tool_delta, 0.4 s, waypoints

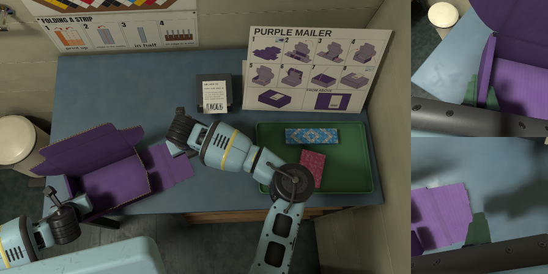R -62 1079 300, 5 100 3, 91 -6 41, 0. L -420 1104 158, -22 84 49, 92 1 39, 9. Base. Camera 1945, -1 95 30, 100 1 0

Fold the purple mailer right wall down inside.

R501498529500500500500 L494501510500501500498 B500500500
